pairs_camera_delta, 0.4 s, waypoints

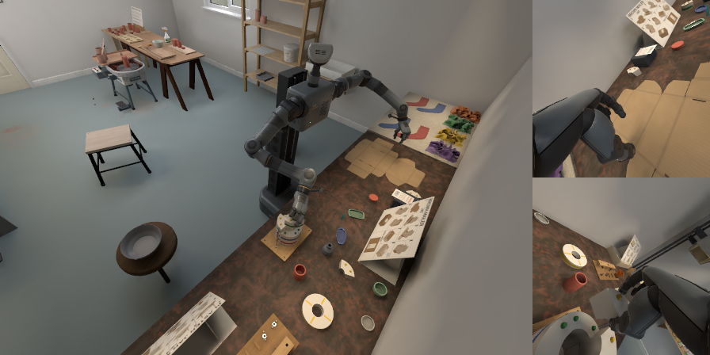R 134 204 1055, -36 80 48, -13 47 -87, 21, tips 16 21 123, 26 71 125, 6 45 64, -14 43 56. L 974 -277 1638, -4 73 68, -30 -66 69, 31, tips 16 -14 123, 26 -78 125, 6 -44 75, -13 -40 66. Base. Camera 1859, 4 -69 -72

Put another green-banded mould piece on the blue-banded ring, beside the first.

R: position x=-12 y=+20 z=+11 rotation rx=-0.4 ry=+0.0 rz=+0.0 grip=-15 thumb thumb_x=+4 thumb_y=+23 thumb_z=-6 index index_x=-2 index_y=-25 index_z=-8 middle middle_x=+0 middle_y=+0 middle_z=+0 ring ring_x=+0 ring_y=+0 ring_z=+0 | L: position x=+0 y=+0 z=+0 grip=-1 thumb thumb_x=+0 thumb_y=+0 thumb_z=+0 index index_x=+0 index_y=+0 index_z=+0 middle middle_x=+0 middle_y=+0 middle_z=+0 ring ring_x=+0 ring_y=+0 ring_z=+0 | base forward=+0 left=+0 turn_left=+0.0
